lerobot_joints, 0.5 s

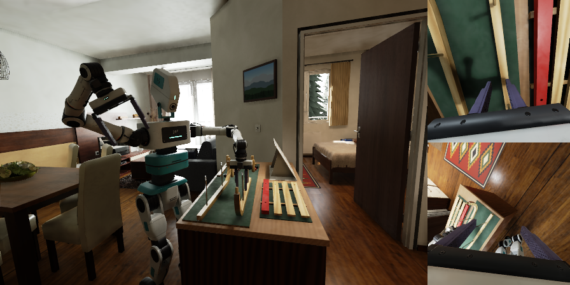R joints -5 114 33 80 -50 101 -128, 408 -435 445, 27 32 -91, -60 -68 -42, 128. L joints 88 30 -100 80 -88 73 -17, 545 140 67, 5 -10 -99, 92 40 0, 40. Torso joints 389. Base. Camera 1139 -813 504, -63 76 -14, 77 63 -5
{"right_j1.pos": -5.3, "right_j2.pos": 114.5, "right_j3.pos": 33.0, "right_j4.pos": 80.2, "right_j5.pos": -49.8, "right_j6.pos": 100.6, "right_j7.pos": -128.3, "right_grip.pos": 100, "left_j1.pos": 87.9, "left_j2.pos": 30.0, "left_j3.pos": -99.6, "left_j4.pos": 79.9, "left_j5.pos": -88.3, "left_j6.pos": 73.1, "left_j7.pos": -16.7, "left_grip.pos": 31, "t1.pos": 389.3, "forward.pos": 0.0, "left.pos": 0.0, "turn_left.pos": 0.0}

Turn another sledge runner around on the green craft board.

{"right_j1.pos": -5.1, "right_j2.pos": 114.0, "right_j3.pos": 32.8, "right_j4.pos": 80.9, "right_j5.pos": -50.2, "right_j6.pos": 100.3, "right_j7.pos": -128.1, "right_grip.pos": 100, "left_j1.pos": 91.3, "left_j2.pos": 25.3, "left_j3.pos": -103.5, "left_j4.pos": 96.1, "left_j5.pos": -89.8, "left_j6.pos": 81.3, "left_j7.pos": 2.0, "left_grip.pos": 33, "t1.pos": 392.8, "forward.pos": 0.0, "left.pos": 0.0, "turn_left.pos": 0.0}
